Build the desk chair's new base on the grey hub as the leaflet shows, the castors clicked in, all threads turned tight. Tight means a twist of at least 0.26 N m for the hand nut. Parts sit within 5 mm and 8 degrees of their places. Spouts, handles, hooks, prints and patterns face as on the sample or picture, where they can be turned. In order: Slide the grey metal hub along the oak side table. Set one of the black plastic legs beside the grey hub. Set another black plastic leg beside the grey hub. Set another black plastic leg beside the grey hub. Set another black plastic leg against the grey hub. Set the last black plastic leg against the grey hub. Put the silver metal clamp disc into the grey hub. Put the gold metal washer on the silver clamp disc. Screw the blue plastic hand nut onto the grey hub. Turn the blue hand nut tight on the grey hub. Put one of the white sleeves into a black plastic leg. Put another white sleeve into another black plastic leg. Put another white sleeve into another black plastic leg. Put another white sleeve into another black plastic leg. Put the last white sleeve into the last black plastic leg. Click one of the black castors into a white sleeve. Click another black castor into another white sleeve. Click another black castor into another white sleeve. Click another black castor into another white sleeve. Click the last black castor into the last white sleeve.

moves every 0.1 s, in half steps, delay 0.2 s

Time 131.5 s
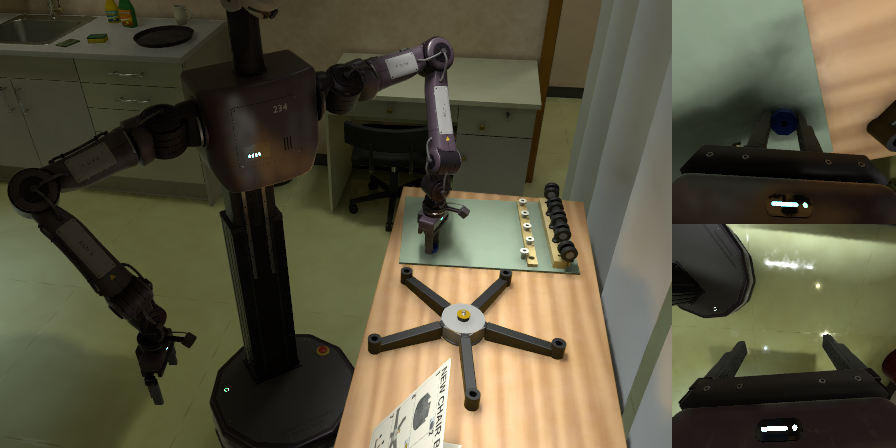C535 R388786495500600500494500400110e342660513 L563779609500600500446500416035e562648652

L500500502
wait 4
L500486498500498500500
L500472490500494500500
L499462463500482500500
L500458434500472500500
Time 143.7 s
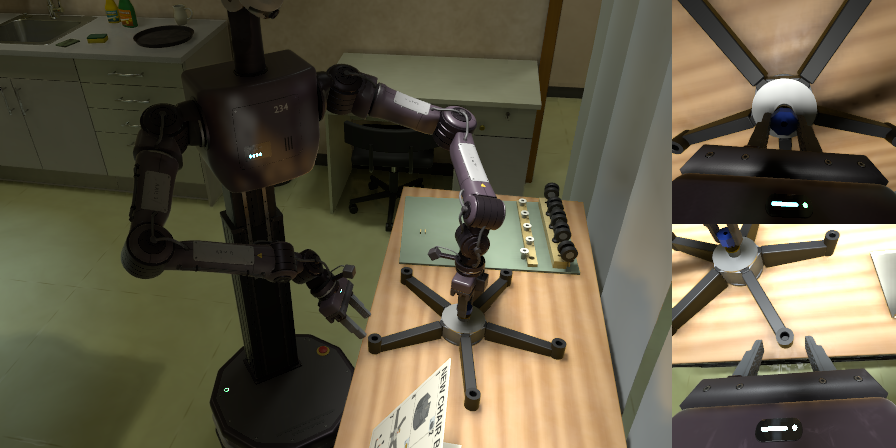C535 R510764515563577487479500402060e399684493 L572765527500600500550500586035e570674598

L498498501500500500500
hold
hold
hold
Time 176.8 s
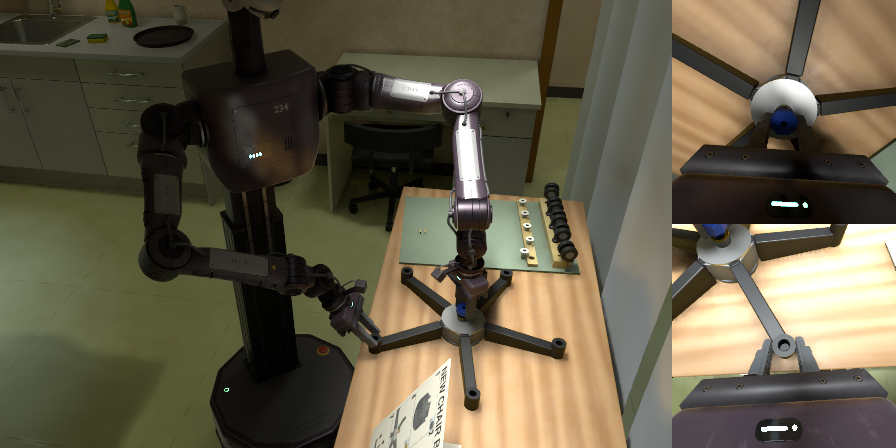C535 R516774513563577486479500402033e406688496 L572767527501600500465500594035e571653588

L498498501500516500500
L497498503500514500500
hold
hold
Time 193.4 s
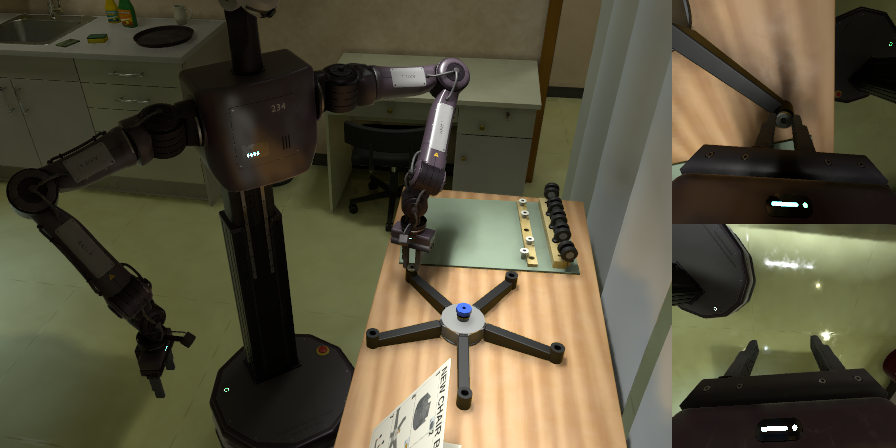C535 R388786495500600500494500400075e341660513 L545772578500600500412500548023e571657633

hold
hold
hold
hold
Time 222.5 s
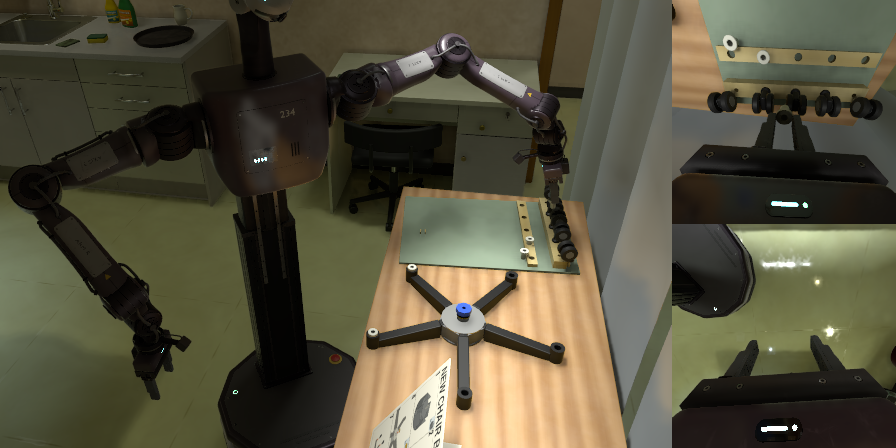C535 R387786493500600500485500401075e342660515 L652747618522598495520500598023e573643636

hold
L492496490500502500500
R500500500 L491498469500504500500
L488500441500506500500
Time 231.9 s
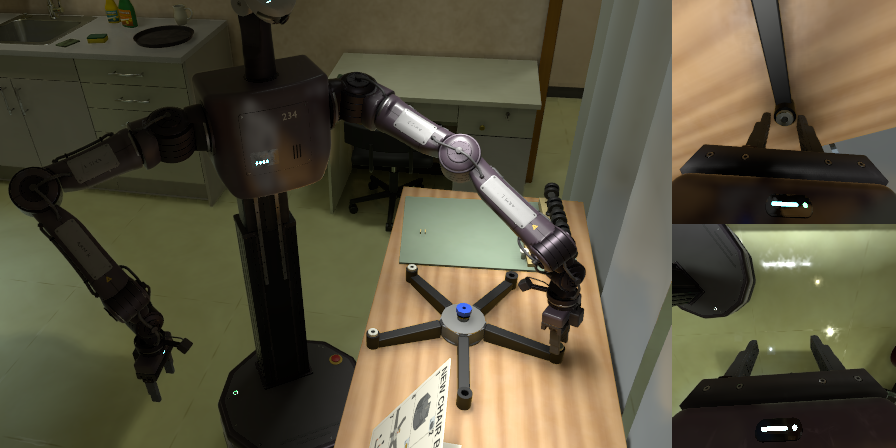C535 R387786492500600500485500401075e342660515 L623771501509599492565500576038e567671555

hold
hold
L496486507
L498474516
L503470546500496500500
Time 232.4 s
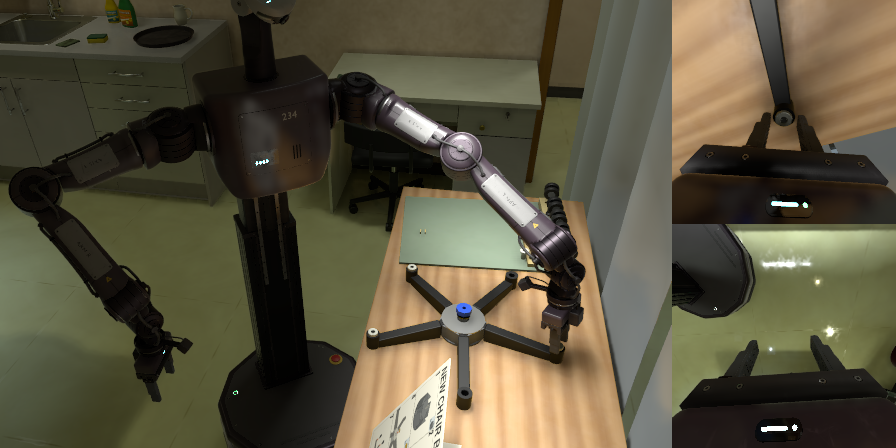C535 R387786492500600500485500401075e342660515 L623771501509599493565500576038e568670556

L503474577501494502500
L507482597501494502500e547466586
L507490603501494502500
L507496605501492504500
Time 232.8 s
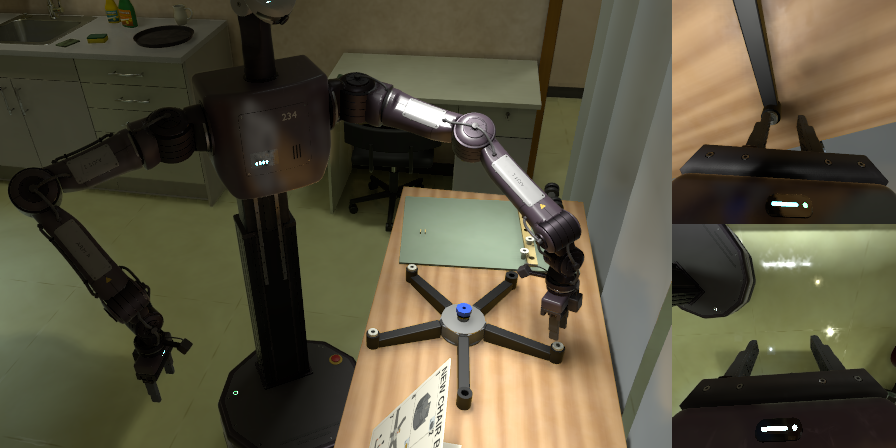C535 R387786492500600500485500401075e342660515 L624766512508599493562500578038e579661573

L507498603501492504500
L507498603503494503500
L509498605503494503500
L509498605501492502500
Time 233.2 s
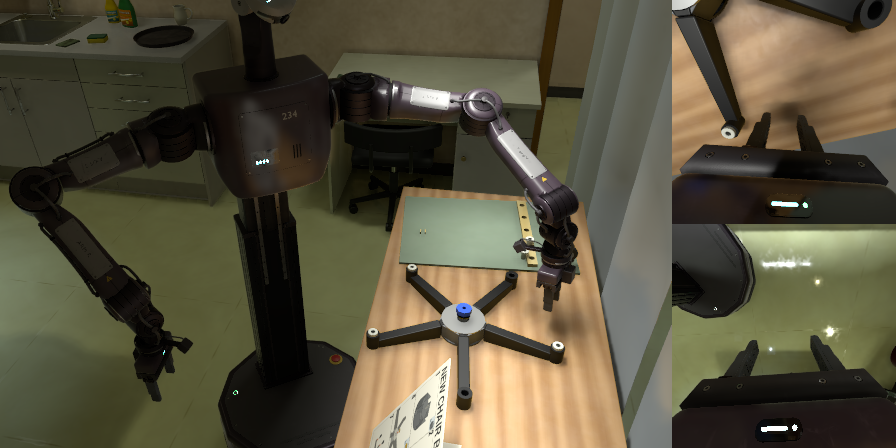C535 R387786492500600500485500401075e342660515 L626765535506600495558500581038e583658593

L509500605501492502500
L509498603501494502500
L509498603501494502500
L509498603501492502500
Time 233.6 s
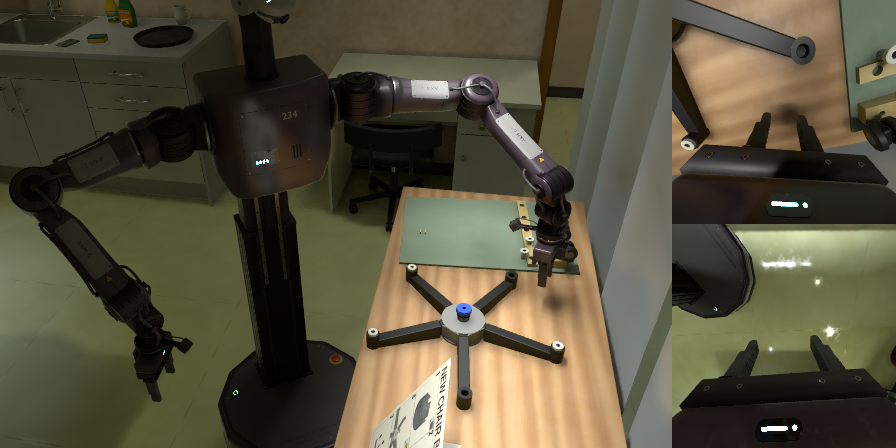C535 R387786492500600500485500401075e342660515 L629765558505600497553500585038e583656609

L507498603501492502500
L507498603501494502500
L507498605503494503500
L508498601503492503500
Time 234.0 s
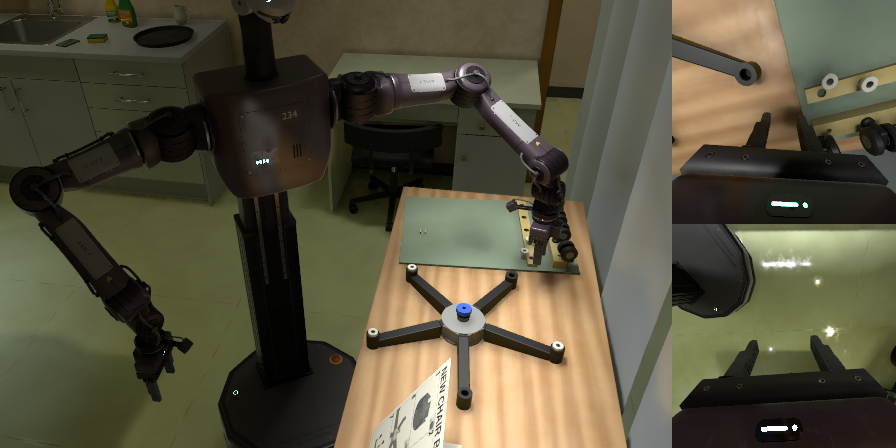C535 R387786492500600500485500401075e342660515 L632765581503600498549500587038e580654622

L508498593501494502500
L505498578500496502500
L503498563501496502500
L502498540502496500500e496506507
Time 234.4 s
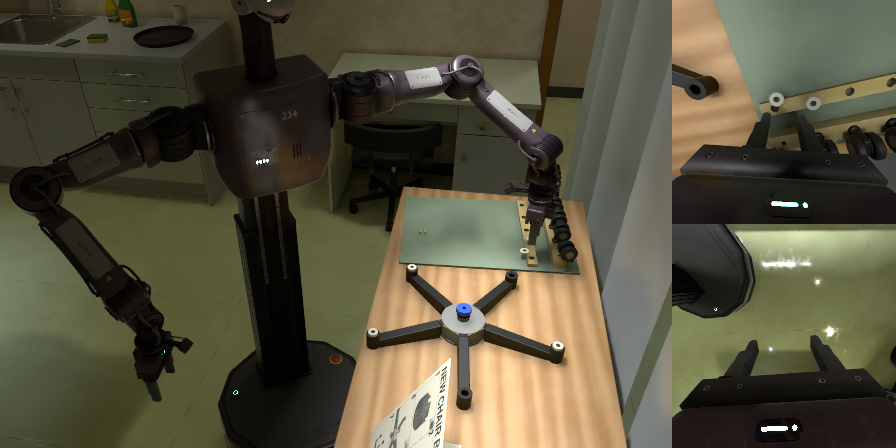C535 R387786492500600500485500401075e342660515 L634765602501600500545500589038e577652629

L502498525
hold
L497498505
hold
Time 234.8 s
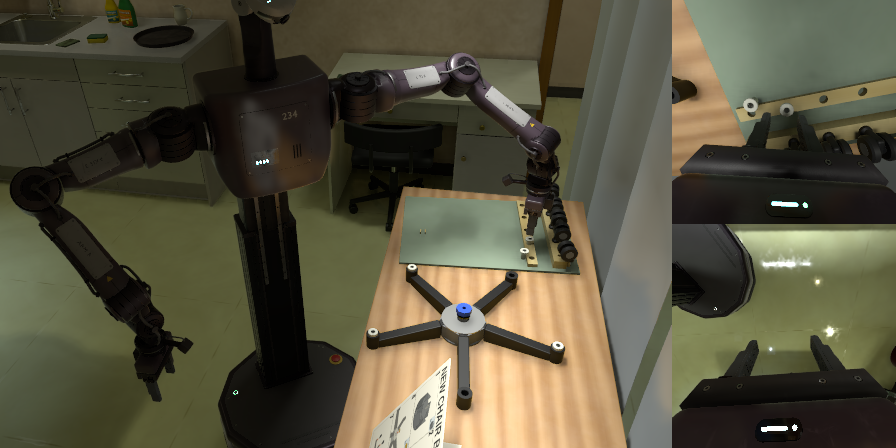C535 R387786492500600500485500401075e342660515 L635765610501600500543500590038e576652631

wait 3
L499498498
hold
L499498498
hold
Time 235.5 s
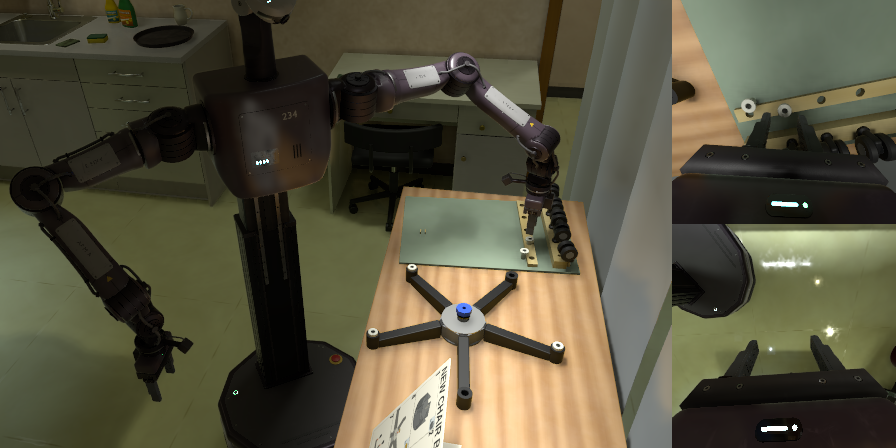C535 R387786492500600500485500401075e342660515 L635765609501600500543499590038e576652630

hold
hold
L499508504
L501518504500500502500
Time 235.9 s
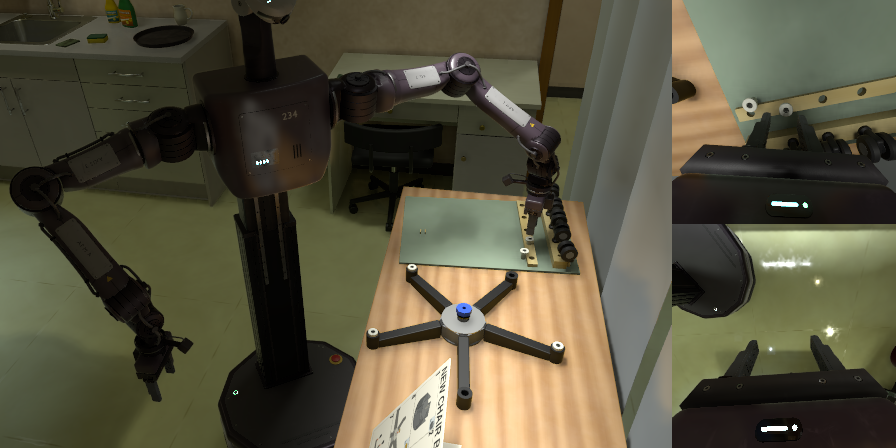C535 R387786492500600500485500401075e342660515 L635765609501600500543499590038e576652630

L501528504
L500536502
L500532502
L498520501
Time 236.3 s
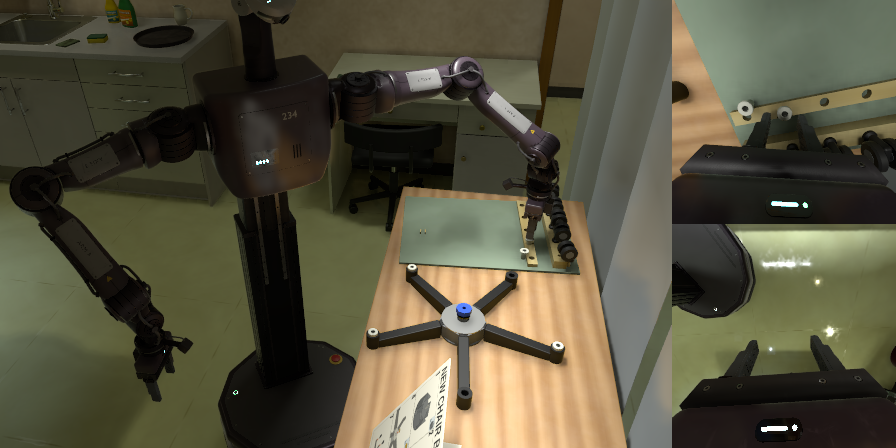C535 R387786492500600500485500401075e342660515 L636771610499600500543500590038e578654625

L496508501
hold
L498498501
L500498502498500500462
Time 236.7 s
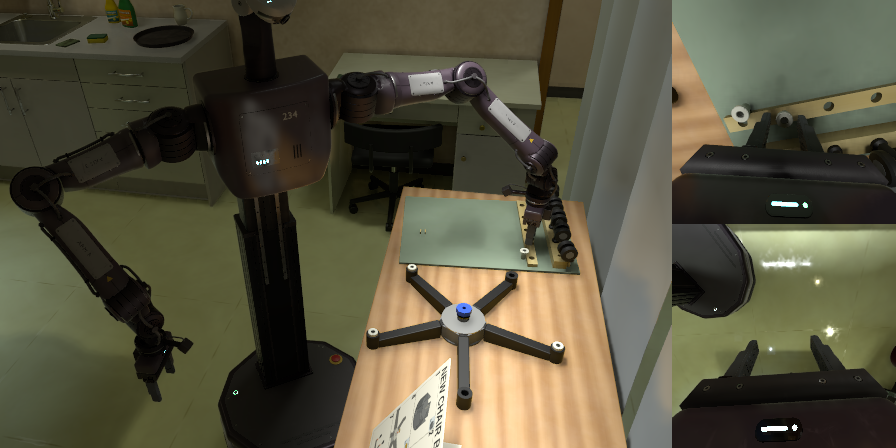C535 R387786492500600500485500401075e342660515 L635774610500600500543500590038e579655624

hold
hold
hold
hold
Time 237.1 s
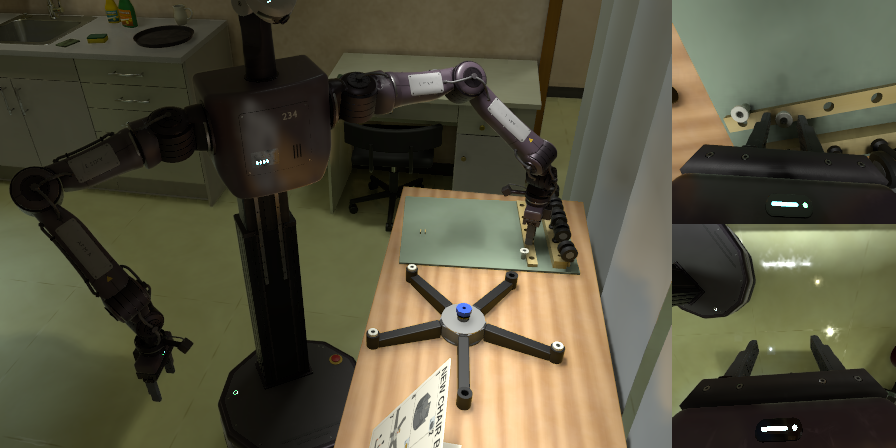C535 R387786492500600500485500401075e342660515 L636775610500600500543501590033e579655624

hold
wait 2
L498482500
L497466497500502500500
L488452483500508500500
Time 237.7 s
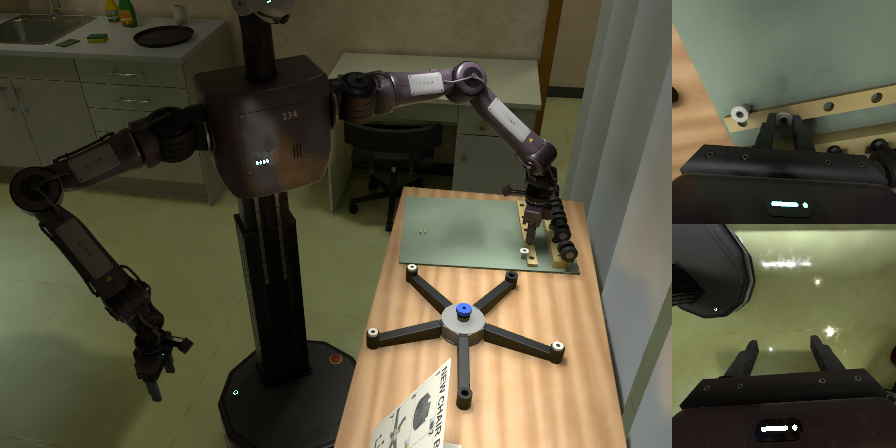C535 R387786492500600500485500401075e342660515 L636774610500600500543500590023e579654625

L477444459500514500500
L467454432500518500500
L460472412500522500500
L455488400500522500500
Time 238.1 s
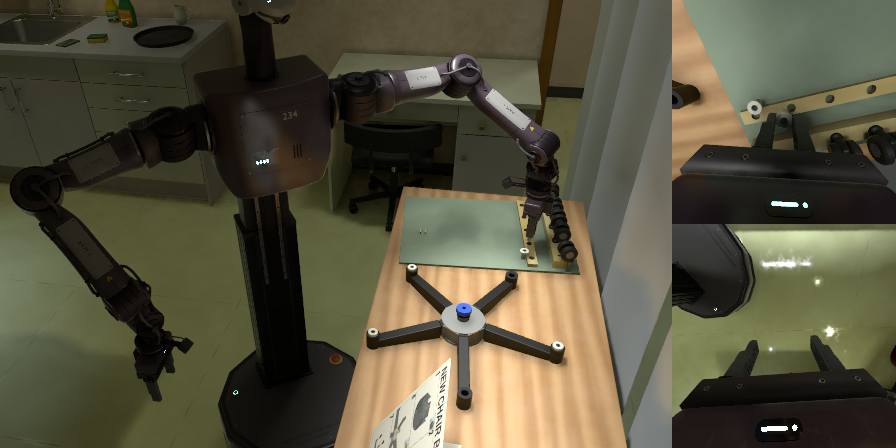C535 R387785492500600500485500401075e342660515 L633764603500600499549501587023e576652631

L455496400500522500500
L456500404500522500500
L458502411500522500500
L463504427500518500500
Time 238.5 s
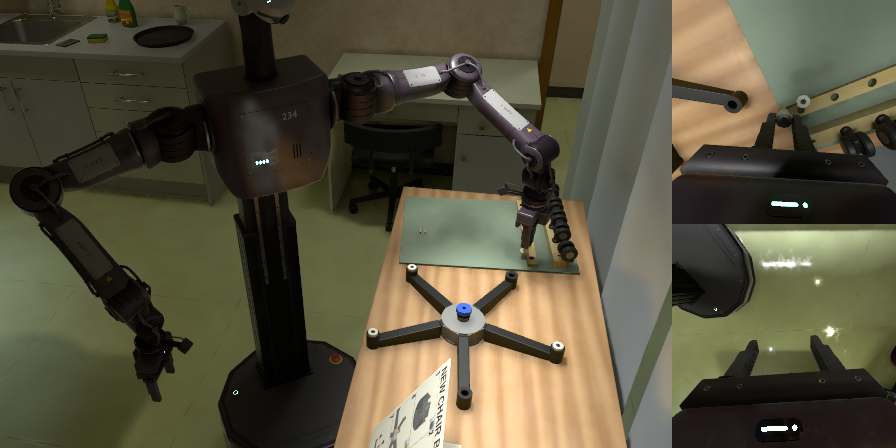C535 R387786492500600500485500401075e342660515 L623762582500600500564500577023e578653626

L471508443500514500500
L481508462498510500500
L489506479
L494502490
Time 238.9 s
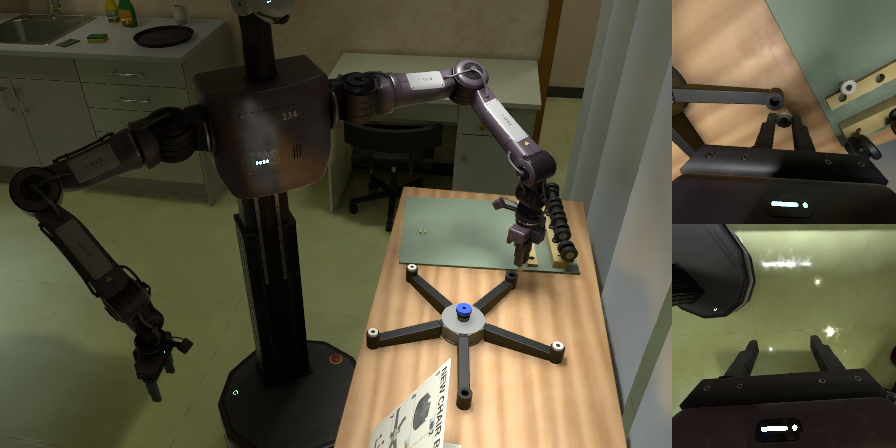C535 R387786492500600500485500401075e342660515 L616763567500600500573500568023e581654619

hold
L500498502500500500500
hold
hold
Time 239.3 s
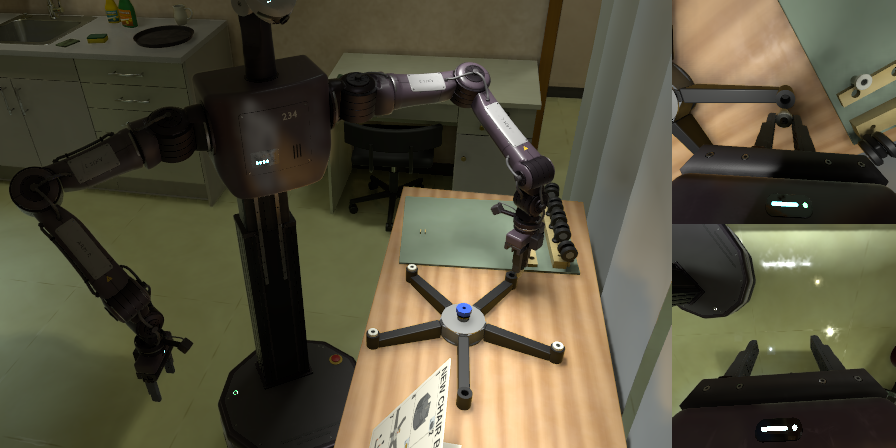C535 R387786492500600500485500401075e342660515 L615764565500600500574500568023e581655618

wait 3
L489500512502502500500
L478500521501502502500
L481502520
L489506512
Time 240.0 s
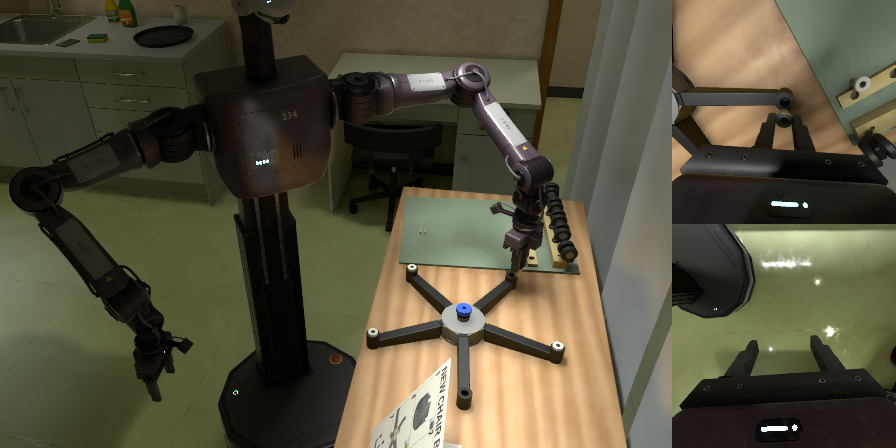C535 R387786492500600500485500401075e342660515 L613764567499600500574500567023e580654620

L495512505
L498516501
L500520500
L500522502
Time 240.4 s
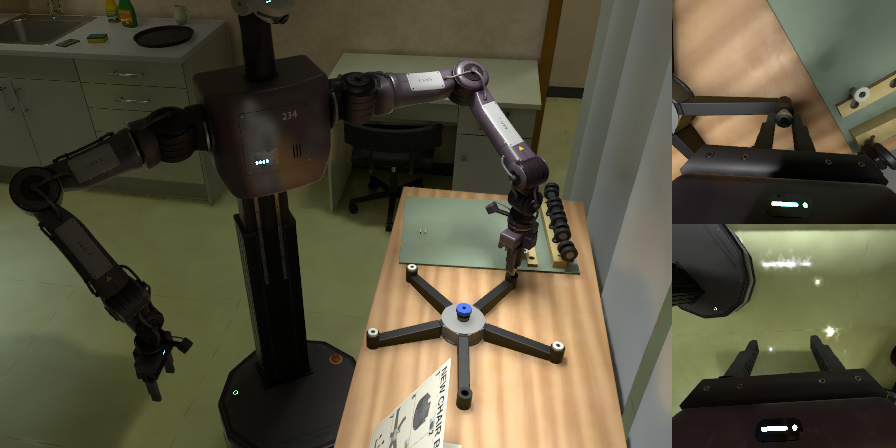C535 R387786492500600500485500401075e342660515 L612767568499600500574501567023e580654620

L498524501
L498524501
L500522502
L500520502
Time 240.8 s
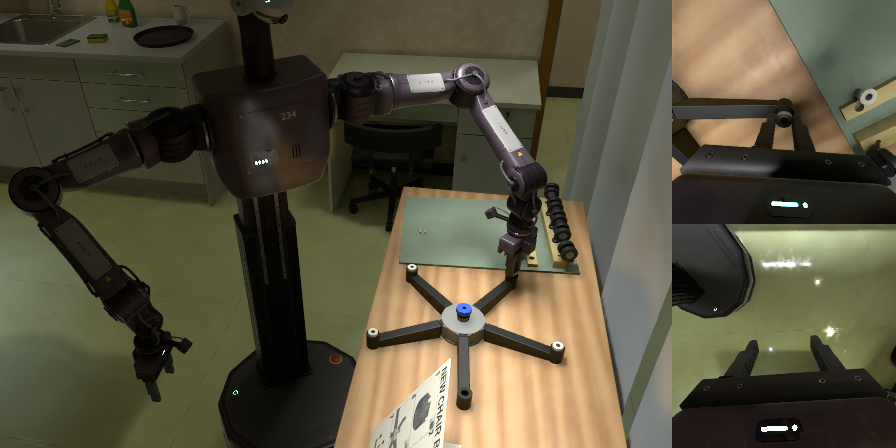C535 R387786492500600500485500401075e342660515 L612771568499600500574500567023e581655618

L500518502
L500520502
L500526502
L500530502
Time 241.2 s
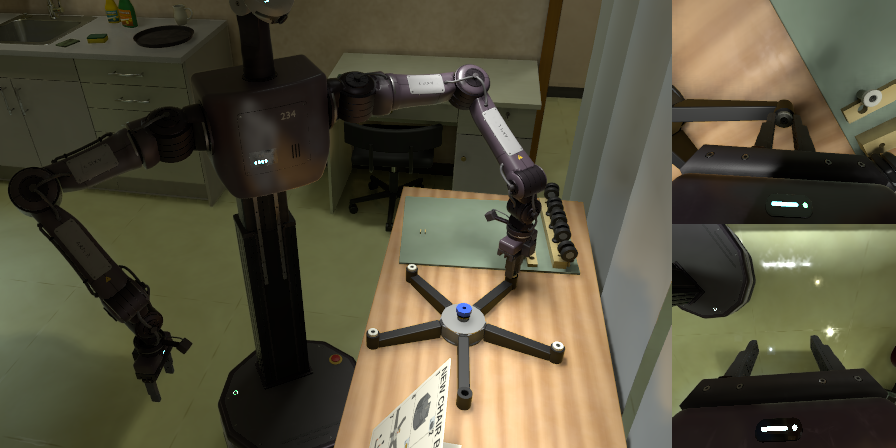C535 R387786492500600500485500401075e342660515 L612772568499600500574501567023e581656617

hold
hold
L500516502
L498504501502500500514
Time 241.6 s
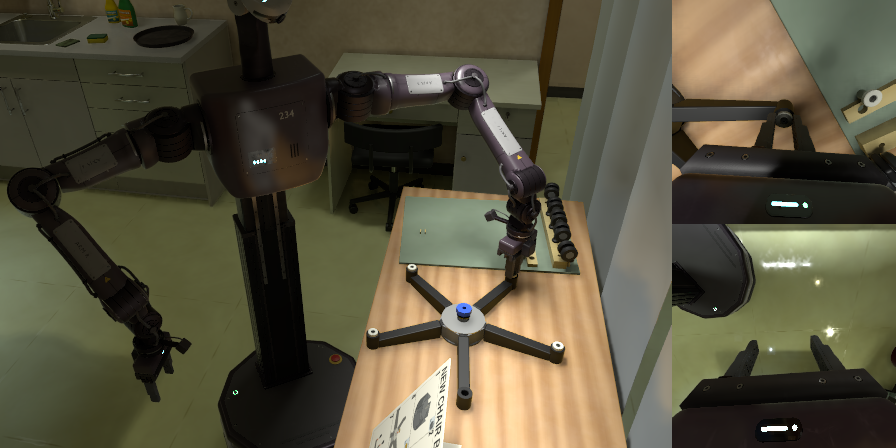C535 R387786492500600500485500401075e342660514 L612772568499600500574501567023e581656616

L498500501
hold
hold
L497496503498500500500
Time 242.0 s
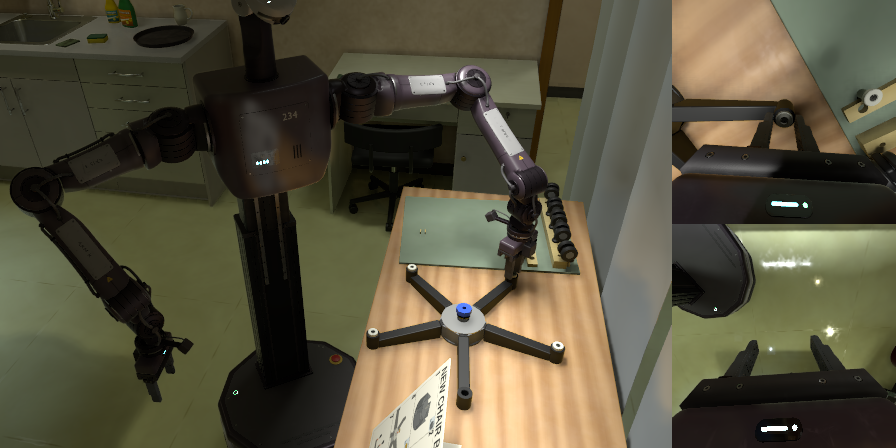C535 R388786492499600500485500401075e342660515 L612772568499600501574500567037e581656617

hold
hold
hold
hold
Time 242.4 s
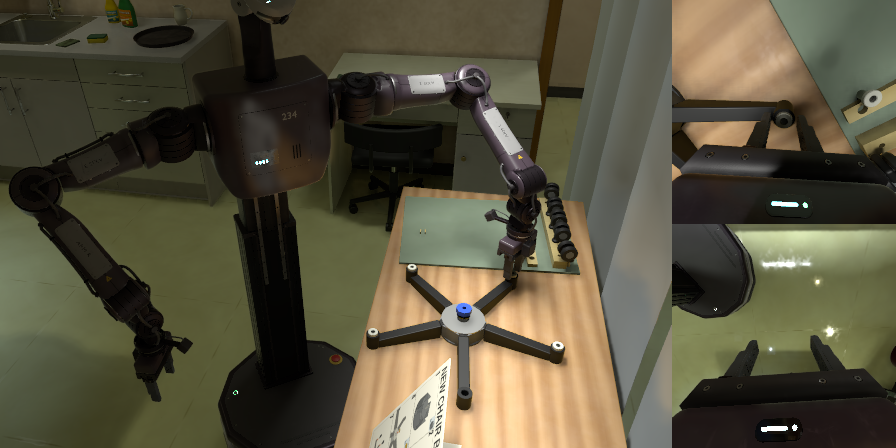C535 R387785492500600500485500401075e342660515 L612772568499600500574501567037e581656618

hold
L500486502500498500500
L502474509499492498500
L514472528497482495500
